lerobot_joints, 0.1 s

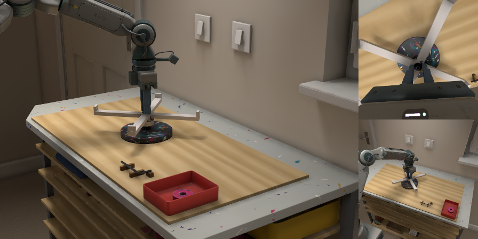R joints -16 51 -43 76 36 66 166, 670 -88 92, 1 0 -100, -28 -96 0, 22. Torso joints 484. Camera -107 -1462 599, 52 79 -33, 84 -55 -1
{"j1.pos": -15.7, "j2.pos": 51.5, "j3.pos": -42.8, "j4.pos": 75.8, "j5.pos": 35.8, "j6.pos": 65.9, "j7.pos": 166.0, "grip.pos": 20, "t1.pos": 483.6}

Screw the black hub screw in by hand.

{"j1.pos": -16.0, "j2.pos": 49.5, "j3.pos": -43.4, "j4.pos": 76.2, "j5.pos": 34.9, "j6.pos": 66.7, "j7.pos": 165.5, "grip.pos": 34, "t1.pos": 483.6}
